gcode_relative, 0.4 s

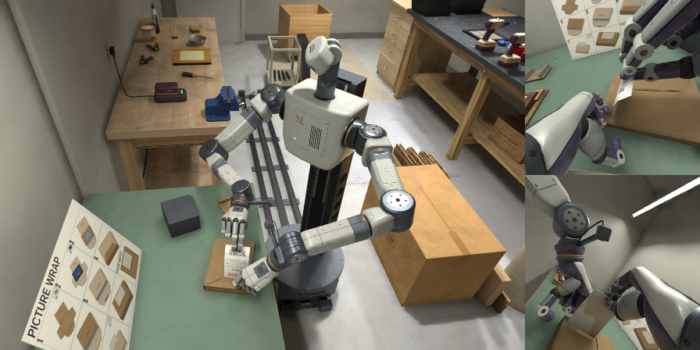R 648 113 1006, 68 46 -57, 47 32 82, 0, tips 15 42 124, 24 53 125, 7 53 124, -10 42 56, -22 41 51. L 654 178 905, -16 -27 -95, -94 34 7, 31, tips 16 -16 107, 16 -78 108, 6 -44 74, -10 -41 66, -21 -39 60. Camera 1162 614 1900, -60 -48 -64, -65 76 4

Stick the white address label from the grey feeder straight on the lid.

T1 G91 G1 X-11.5 Y-7.6 Z-9.4 A0.0 B0.3 C-0.2 S0.0
T2 G91 G1 X0.0 Y0.0 Z0.0 A0.0 B0.0 C0.0 S32.6
